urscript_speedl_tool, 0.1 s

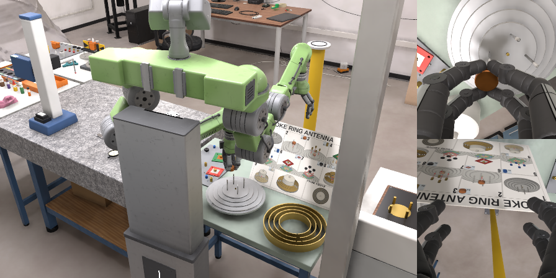R 353 794 1579, 0 100 0, -88 0 47, 100, tips 18 -58 146, 18 58 147, -18 58 147, -18 -58 147. L 74 987 1451, 0 100 1, 23 1 -97, 0, tips 19 8 144, 18 -8 145, -18 -6 143, -18 8 144. Base. Camera 1139, -1 50 86, 100 2 0

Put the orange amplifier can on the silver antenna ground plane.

speedl(in_tool([0.000, 0.000, 0.000, 0.00, 0.00, 0.00]), a=5) # right
rq_move(52) # right
set_thumb([0.000, 0.000, 0.000]) # right
set_index([0.000, 0.000, 0.000]) # right
set_middle([0.000, 0.000, 0.000]) # right
set_ring([0.000, 0.000, 0.000]) # right
speedl(in_tool([0.022, 0.100, 0.001, 0.00, -0.01, 0.13]), a=5) # left
rq_move(255) # left
set_thumb([0.000, 0.000, 0.000]) # left
set_index([0.000, 0.000, 0.000]) # left
set_middle([0.000, 0.000, 0.000]) # left
set_ring([0.000, 0.000, 0.000]) # left
set_base([0.000, 0.000, 0.00])
